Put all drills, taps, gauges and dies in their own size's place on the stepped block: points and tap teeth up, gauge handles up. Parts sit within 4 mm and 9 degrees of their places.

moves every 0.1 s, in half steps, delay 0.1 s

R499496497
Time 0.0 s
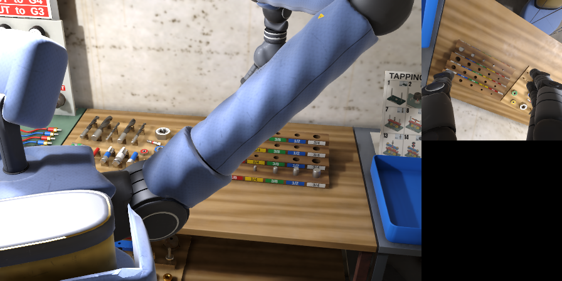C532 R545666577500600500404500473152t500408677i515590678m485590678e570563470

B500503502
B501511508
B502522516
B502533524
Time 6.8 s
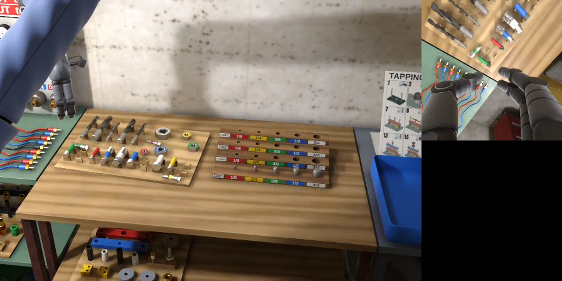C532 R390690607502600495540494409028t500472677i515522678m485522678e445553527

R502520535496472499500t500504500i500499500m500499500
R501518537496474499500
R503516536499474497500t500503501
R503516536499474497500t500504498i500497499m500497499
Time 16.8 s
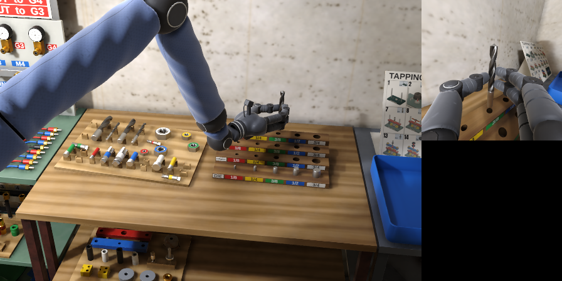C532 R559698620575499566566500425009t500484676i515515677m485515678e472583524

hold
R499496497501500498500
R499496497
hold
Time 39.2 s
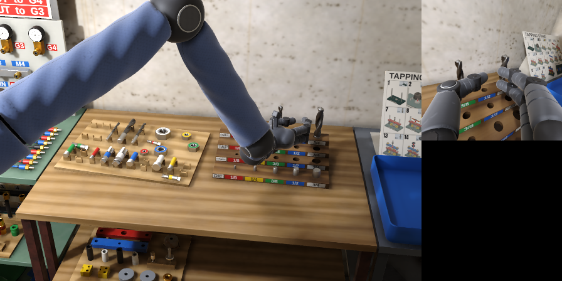C532 R569701605559513580581498441016t500482676i515520677m485520677e481583514

R393490527468488522500t500497501i500500501m500500501
R394490526468488522500
R393492527468488522500i500500501m500500501
R394494526466490521500
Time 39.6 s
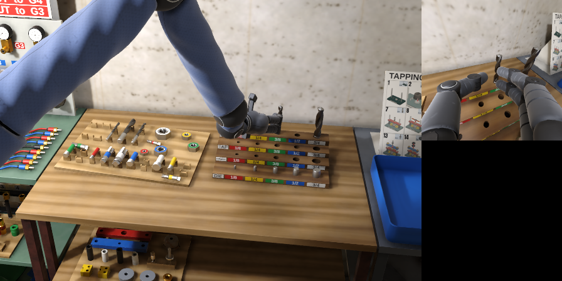C532 R546701611549539578585499447018t500480676i515520678m485520678e473564507

R394496526467490519500
R396496526467490519500
R395498528468490518500
R395500528468490518500
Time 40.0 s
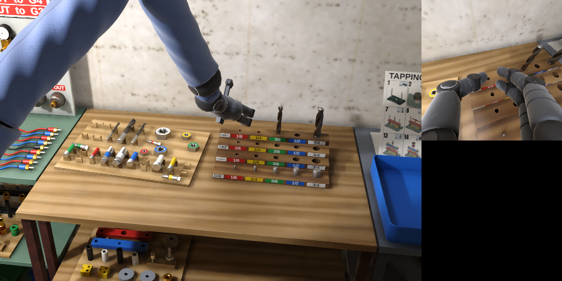C532 R523701617537563569589499454018t500479677i515520678m485520678e463552507

R396502526468488516500
R396504526468488516500
R397506527468490516500
R397506527469490514500
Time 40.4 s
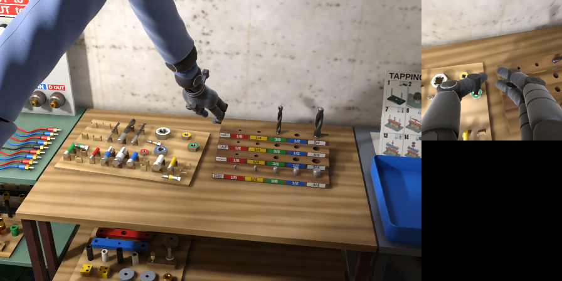C532 R501703623524580554592500461018t500479677i515520678m485520678e453547512

R398508525470490512500
R398512525470490512500
R397514527468490511500
R398516525468490511500
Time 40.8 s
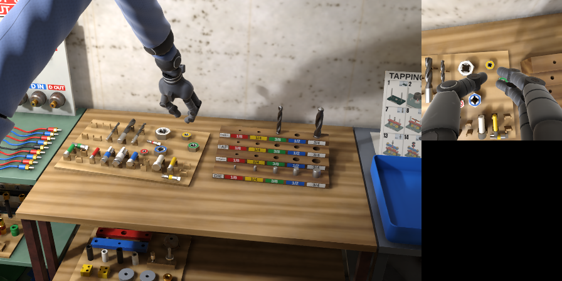C532 R478707629513592536594500467018t500479677i515520678m485520678e444546520

R398516525470490510500
R400516526473490509500
R400516526471490508500
R410522523473492509500
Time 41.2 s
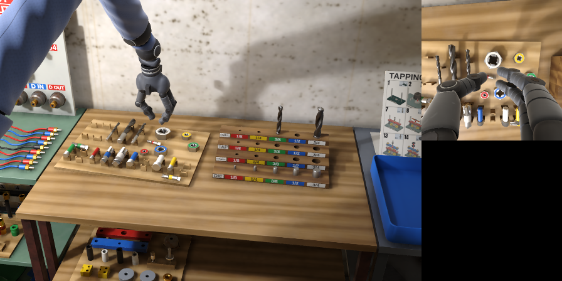C532 R456711635504599515597500474018t500479677i515520678m485520678e434551533

R426528519478494507500
R453532512485494505500
R475528503
R493516497
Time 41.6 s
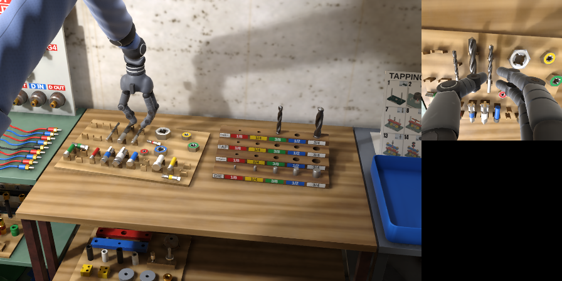C532 R442718639500600501598500479018t500479677i515520678m485520678e425560545

hold
hold
R499496497500500500500
hold
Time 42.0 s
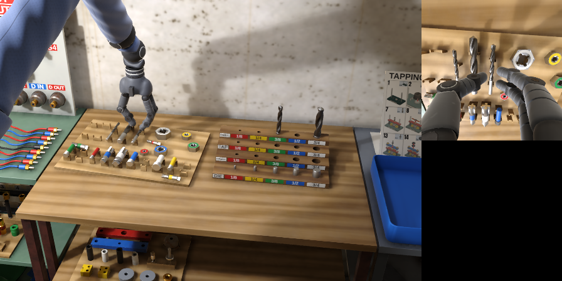C532 R441719639500600501598500479018t500479677i515520678m485520678e425561546

R501496498
hold
hold
hold
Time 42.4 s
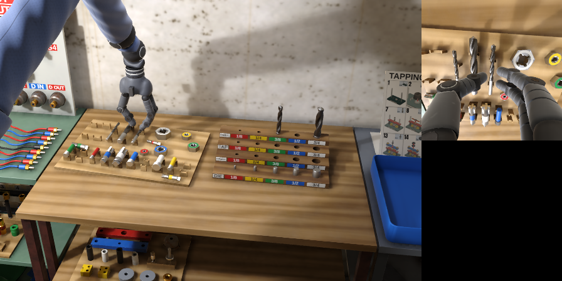C532 R441719639500600501598500479018t500479677i515520678m485520678e425561546

hold
hold
hold
hold
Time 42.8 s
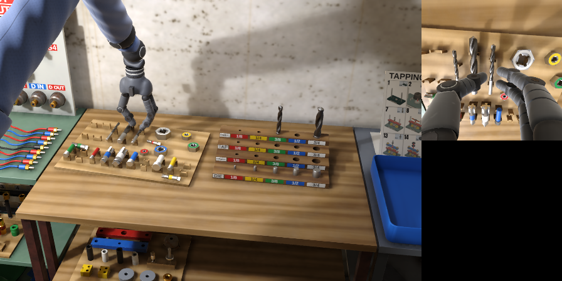C532 R441719639500600501598500479018t500479677i515520678m485520678e425561546

hold
hold
hold
hold
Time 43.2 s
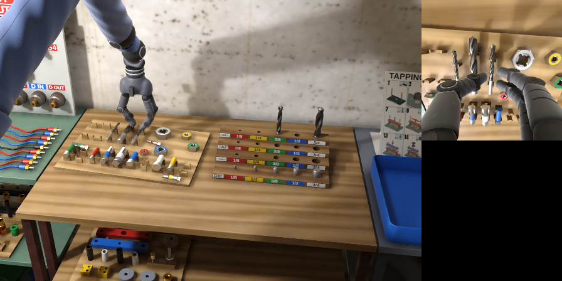C532 R441719639500600501598500479018t500479677i515520678m485520678e425561546

R501508496
R501522496503502499500
R501530498
R499528497
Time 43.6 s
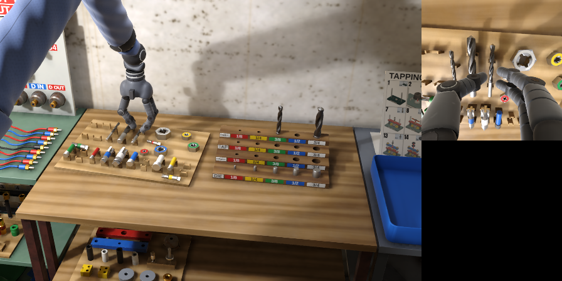C532 R442723639500600502598500478018t500479677i515520678m485520678e426563547

R499522497
R499514497
R499504497
R500498496
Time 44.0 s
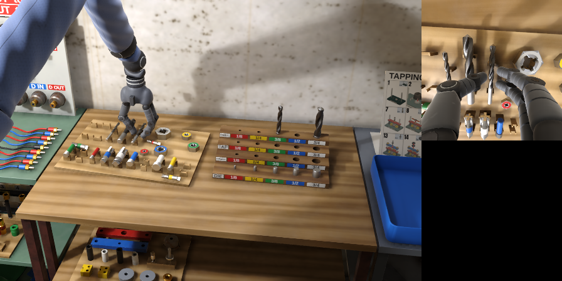C532 R441728639500600502598500478018t500479677i515520678m485520678e426566549

hold
hold
Rt500504500i500495500m500495500
Rt500505500i500494500
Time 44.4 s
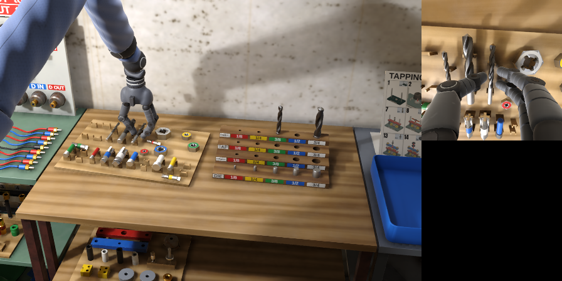C532 R442728639500600502598500478018t500479677i515519678m485519678e427566549

Rt500505500i500494500m500494500
Rt500505500i500494500m500494500
Rt500499500i500494500m500494500
Rt500504498i500497498m500497498
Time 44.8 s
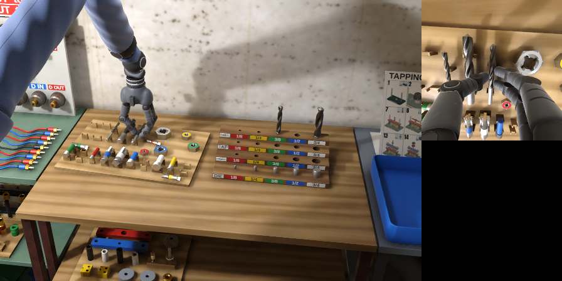C532 R441728639500600502598500478008t500483677i515514679m485514679e427566549

Rt500509496i500494497m500494497
Rt500515494i500492496m500492496
Rt500515494i500490496m500491496
Rm500490496
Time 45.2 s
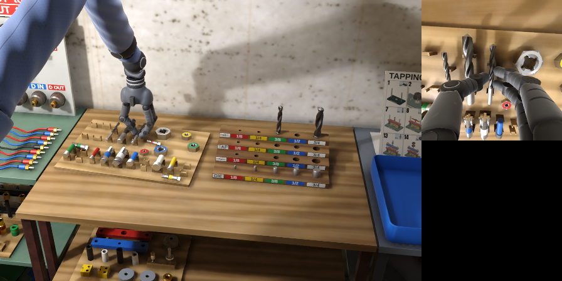C532 R442728639500600502598500478006t500484676i515513678m485513678e427566549

hold
hold
R501480498
R501464498
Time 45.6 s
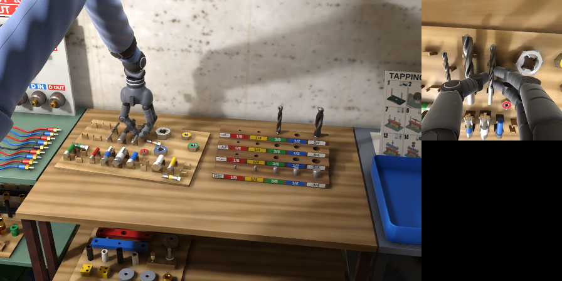C532 R442728639500600502598500478006t500485676i515513678m485513678e427566549

R506444496504500500500
R516434493510502497500
R537438488519504495500
R553452484528508494500
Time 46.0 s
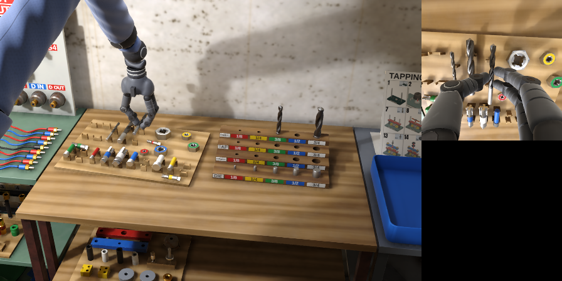C532 R444717639502600507597500477006t500485676i515513678m485513678e427559543

R564468479533508493500
R565476482533508491500
R565478482534510490500
R562476483535510488500
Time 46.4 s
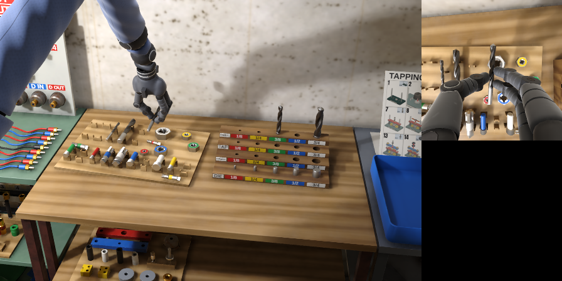C532 R458710636509595530596500471006t500485676i515513678m485513678e436550531

R562476483533508487500
R565478482533508487500e530498473
R569480482535510488500e530504477
R570480480535510488500
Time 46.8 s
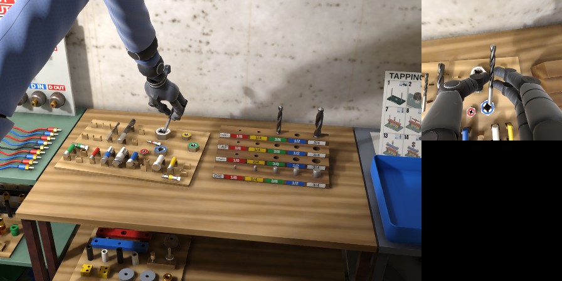C532 R473706633519584551594500465006t500485676i515513678m485513678e442546522

R572480481533510487500
R571482482531510486500
R573484483532510484500
R574484481532510484500
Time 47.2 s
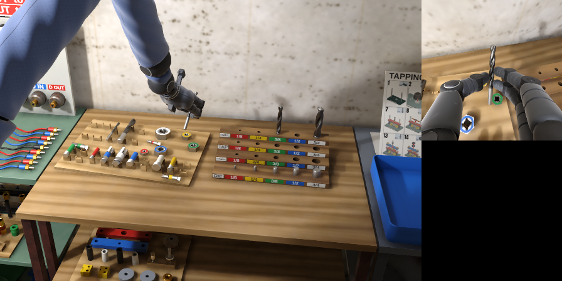C532 R489702630531567567591500458006t500485676i515513678m485513678e449547516

R578484481532512484500
R578484481532512484500
R579486483532510482500
R582488482531510482500
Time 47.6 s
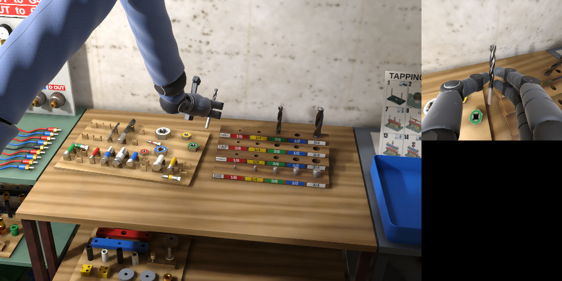C532 R506699627543546577587500451006t500485676i515513678m485513678e456552515

R584488481531512482500
R586488482531512480500
R588488483529512479500
R588492483529512479500
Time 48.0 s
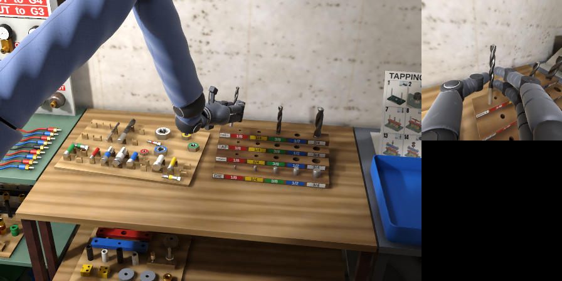C532 R524697623555522581583499444006t500485676i515513678m485513678e462562519

R583502485526512482500
R573514489521510485500
R546520496513506488500
R523522500507504494500
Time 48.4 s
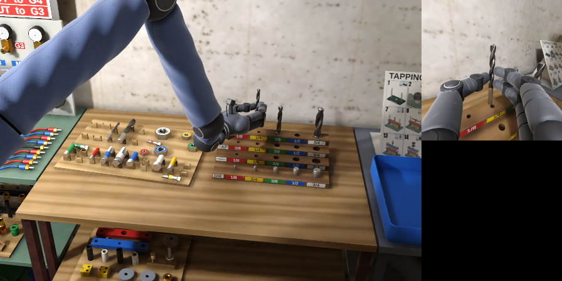C532 R541698621562502579579499438006t500485676i515513678m485513678e466576526

R508512501
R501502498
R499496497
hold
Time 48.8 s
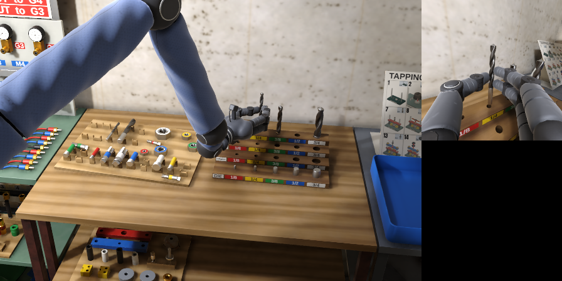C532 R543701621563500578578499437006t500485676i515513678m485513678e468582528

hold
hold
hold
hold
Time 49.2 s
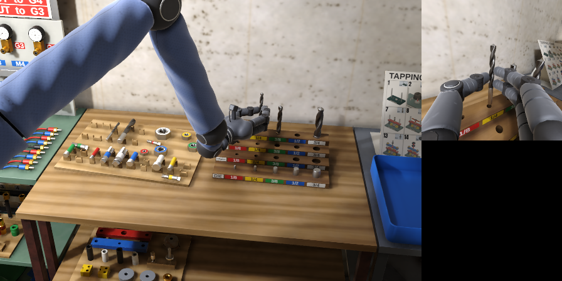C532 R543701622563500578578499437006t500485676i515513678m485513678e468582528

hold
R499500497503500499500
R501504498505498498500
R501506498
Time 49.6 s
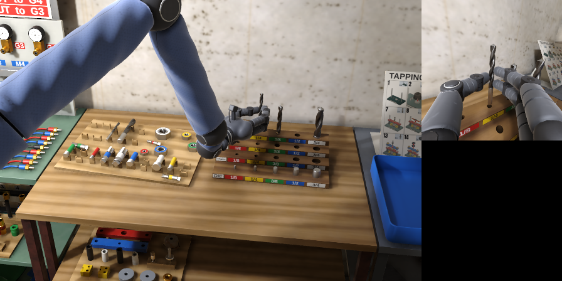C532 R543701622563499578578499437006t500485676i515513678m485513678e468582528

R498508499
R496506499
R499506497
R500512496
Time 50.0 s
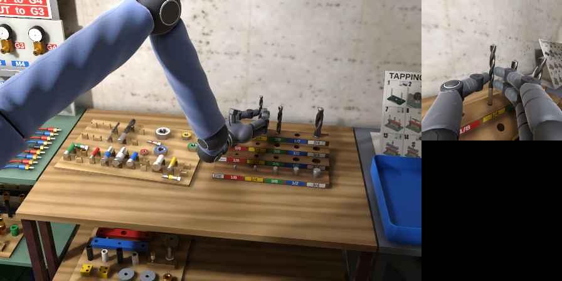C532 R543703622562498578578500438006t500485676i515513678m485513678e468586531

R500520496
R499526497
R501530498
R501528496
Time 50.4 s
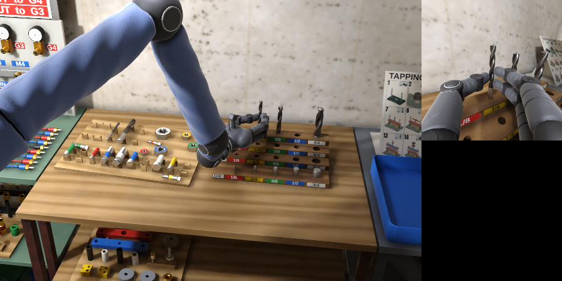C532 R543709622562497578578500438006t500485676i515513678m485513678e468590532

R500522496
R500510496i500489495
hold
hold
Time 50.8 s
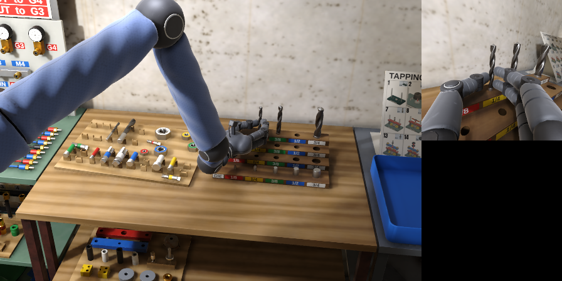C532 R543713622562497578578500438006t500485676i515513678m485513678e469595533

R499496497t500510496i500492497m500492497
Rt500503499i500497499m500497499
Rt500499500i500501500m500501500
Rt500498500i500502500m500502500
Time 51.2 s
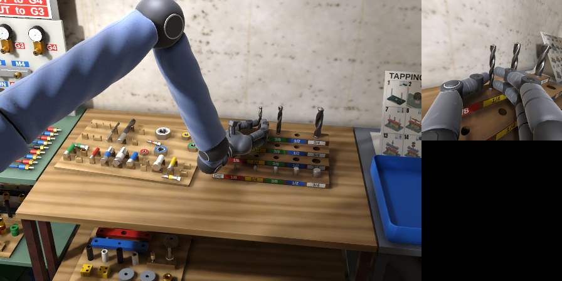C532 R543713622562497578578500438007t500484677i515513678m485513678e469595533

Rt500497500i500503500m500503500
Rt500496500i500504500m500504500
Rt500496500i500505500m500505500
Rt500498500
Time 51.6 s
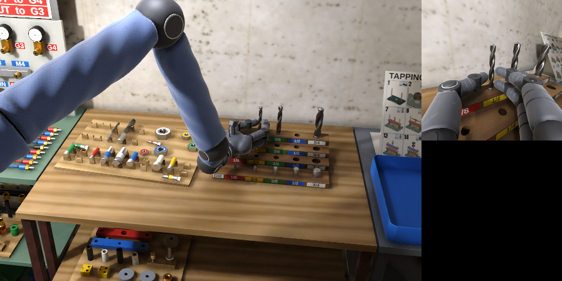C532 R543713622562497578578500438015t500480677i515517678m485517678e469595533

hold
hold
R498494495
R489488483
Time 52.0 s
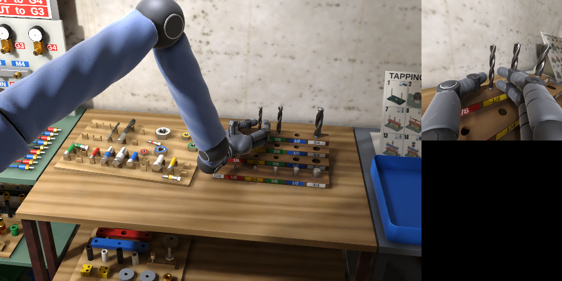C532 R543713622562497578578500438019t500479677i515520678m485520678e469595533

R480482473
R477480470
R480482473
R489488483
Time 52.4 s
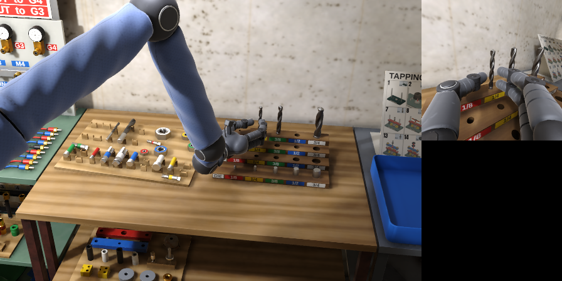C532 R539710617562498578578500438019t500479677i515520678m485520678e467591534

hold
hold
hold
R490480492t500497500i500503500m500503500
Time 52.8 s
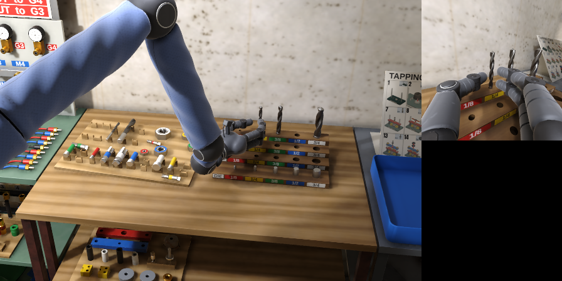C532 R538710616562498578578500438019t500479677i515520678m485520678e465590535

R474466490497498503500e499470485
R448462495488494508500
R425468505482492514500
R410480512476490519500
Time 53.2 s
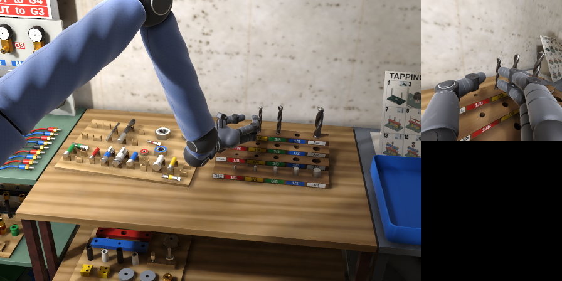C532 R530704616560504580580499440024t500476677i515523679m485523679e463581533

R405490519473488520500
R406496522471488521500
R408496522469488520500
R409496520467488519500
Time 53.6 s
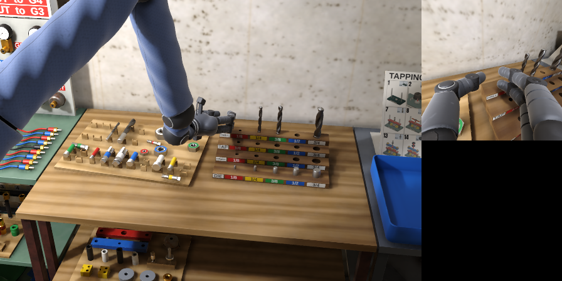C532 R510704620551528581584500446025t500476677i515523679m485523679e461565523

R409498520467488519500
R410498521467488519500
R415498521468488518500
R417500520466488517500
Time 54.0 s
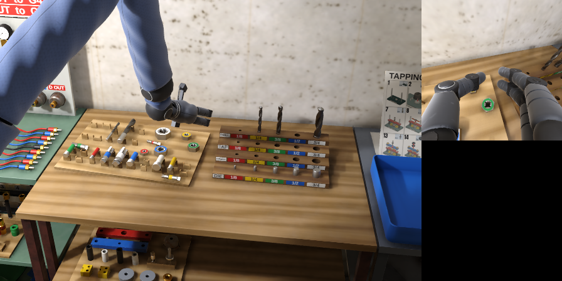C532 R491705625539553575589500454025t500476677i515523679m485523679e456554517

R417502520466488517500
R419500520466490515500
R422502519466490515500
R422504519466490515500
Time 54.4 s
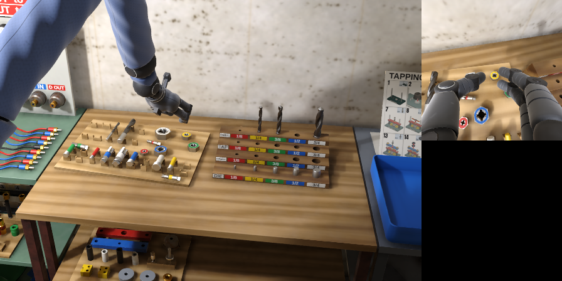C532 R473706630527574562592500461025t500476677i515523679m485523679e449548517

R424504520465490514500
R426506519465490512500
R428508519465490512500
R428510519465490512500
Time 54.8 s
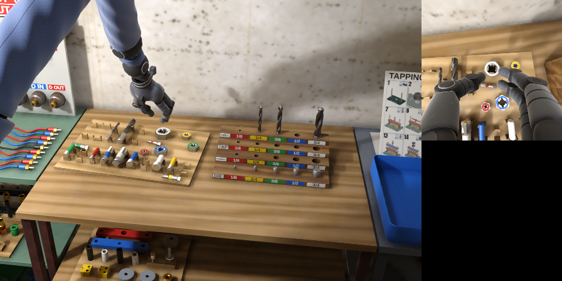C532 R456709634515589543595500467025t500476677i515523679m485523679e442548523

R431510518465490512500
R431510518466492510500
R431510518466492510500
R436516516467492509500
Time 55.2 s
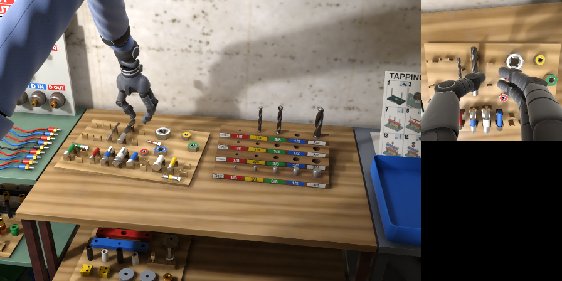C532 R441712639506598519596500474025t500476677i515523679m485523679e434553533

R446524513471492508500
R465528508481494505500
R484526502
R494514498497500501500
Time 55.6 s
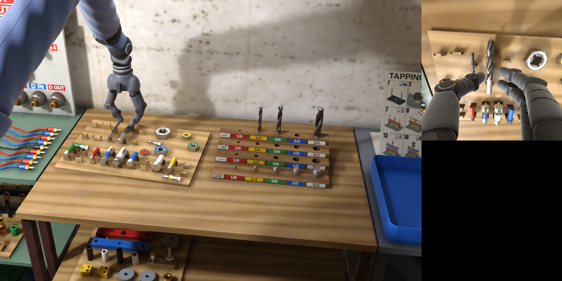C532 R431718642500600501598500478025t500476677i515523679m485523679e426561545

hold
hold
hold
hold
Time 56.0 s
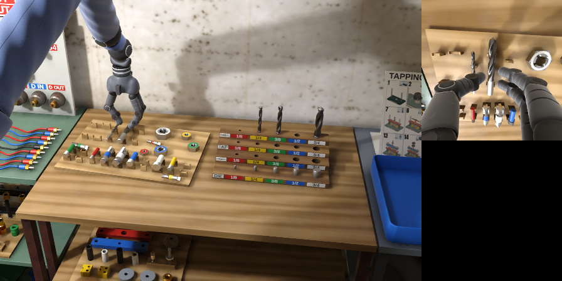C532 R430719641500600501598500478025t500476677i515523679m485523679e425563547

hold
hold
R499496497
hold
